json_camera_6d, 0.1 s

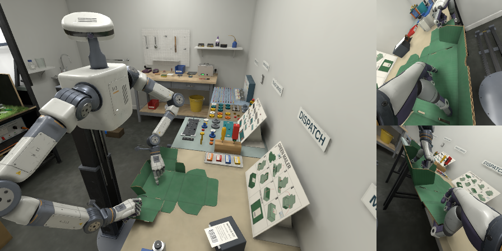R -258 426 882, 31 67 67, 68 -65 34, 29, tips 16 17 107, 16 77 108, 6 44 74, -10 40 66, -21 39 60. L -197 314 1108, 0 89 46, -31 -43 85, 74, tips 15 14 120, 15 -106 124, 6 -44 74, -10 -40 66, -21 -39 60. Base. Camera 812, 1 -88 -47
{"right": {"position": [-0.258, 0.426, 0.882], "rotation": [-0.667, -0.353, 0.656, 0.678, -0.653, 0.338], "gripper": 0.029, "thumb": [0.016, 0.017, 0.107], "index": [0.016, 0.077, 0.108], "middle": [0.006, 0.044, 0.074], "ring": [-0.010, 0.040, 0.066], "little": [-0.021, 0.039, 0.060]}, "left": {"position": [-0.197, 0.314, 1.108], "rotation": [-0.951, 0.141, -0.275, -0.309, -0.435, 0.846], "gripper": 0.074, "thumb": [0.015, 0.014, 0.120], "index": [0.015, -0.106, 0.124], "middle": [0.006, -0.044, 0.074], "ring": [-0.010, -0.040, 0.066], "little": [-0.021, -0.039, 0.060]}, "base": [0.000, 0.000, 0.000]}

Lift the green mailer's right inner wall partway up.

{"right": {"position": [-0.253, 0.377, 0.875], "rotation": [-0.745, -0.317, 0.587, 0.608, -0.685, 0.401], "gripper": 0.029, "thumb": [0.016, 0.017, 0.107], "index": [0.016, 0.077, 0.108], "middle": [0.006, 0.044, 0.074], "ring": [-0.010, 0.040, 0.066], "little": [-0.021, 0.039, 0.060]}, "left": {"position": [-0.198, 0.323, 1.115], "rotation": [-0.951, 0.140, -0.276, -0.310, -0.452, 0.837], "gripper": 0.079, "thumb": [0.018, 0.017, 0.120], "index": [0.019, -0.108, 0.123], "middle": [0.006, -0.044, 0.075], "ring": [-0.010, -0.040, 0.066], "little": [-0.021, -0.039, 0.059]}, "base": [0.000, 0.000, 0.000]}
